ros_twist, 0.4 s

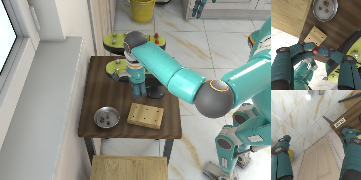R 420 -16 260, 0 0 -100, 0 100 0, 126, tips 0 -75 146, 12 74 147, -12 74 147. L 381 503 178, 0 0 -100, 88 -47 0, 5, tips 0 13 129, 12 -9 131, -12 -9 131. Base. Camera -38 994 971, 41 -48 -77, -76 -65 1

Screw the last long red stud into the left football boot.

right_twist: {linear: {x: 0.000, y: 0.000, z: 0.000}, angular: {x: 0.00, y: 0.00, z: 0.00}}
right_gripper: {position: 0.126}
right_thumb: {thumb_x: 0.000, thumb_y: 0.000, thumb_z: 0.000}
right_index: {index_x: 0.000, index_y: 0.000, index_z: 0.000}
right_middle: {middle_x: 0.000, middle_y: 0.000, middle_z: 0.000}
left_twist: {linear: {x: -0.003, y: -0.190, z: 0.041}, angular: {x: -0.02, y: 0.00, z: -0.75}}
left_gripper: {position: 0.000}
left_thumb: {thumb_x: 0.000, thumb_y: 0.000, thumb_z: 0.000}
left_index: {index_x: 0.000, index_y: 0.000, index_z: 0.000}
left_middle: {middle_x: 0.000, middle_y: 0.000, middle_z: 0.000}
cmd_vel: {linear: {x: 0.000, y: 0.000}, angular: {z: 0.000}}
